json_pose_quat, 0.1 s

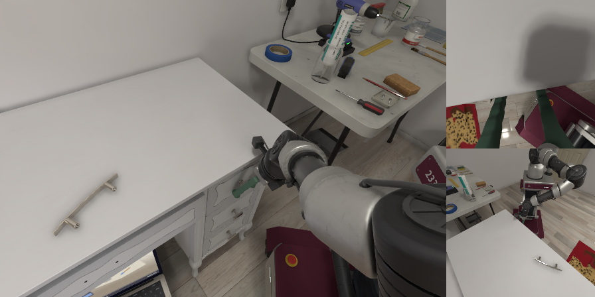R 490 -140 65, 25 -25 -94, -71 -70 0, 44. Camera 562 279 671, 1 -68 -73, -99 -12 9
{"arm": {"position": [0.490, -0.140, 0.065], "rotation": [0.071, 0.908, -0.378, 0.166], "gripper": 0.044}}

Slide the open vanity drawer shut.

{"arm": {"position": [0.489, -0.140, 0.063], "rotation": [0.068, 0.908, -0.378, 0.165], "gripper": 0.066}}
